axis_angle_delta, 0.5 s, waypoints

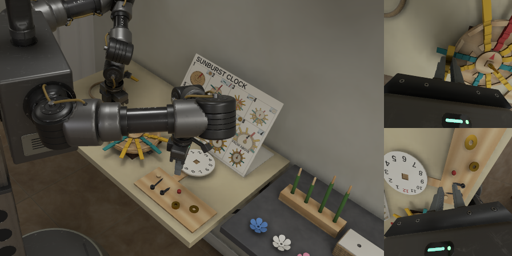R 451 -199 97, 0 0 -100, -64 -77 0, 21. L 355 180 78, 2 10 -100, 35 -93 -8, 13. Base. Camera -76 -1122 1138, 40 66 -63, 89 -44 10

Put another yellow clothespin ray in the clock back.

right position: 0.0 -0.1 0.0; rotation: -0.02 -1.00 0.01 0.6
left position: -2.4 -8.4 -1.9; rotation: 0.07 0.10 -0.99 30.1; gripper: 0.7
base: 0.0 0.0 0.0
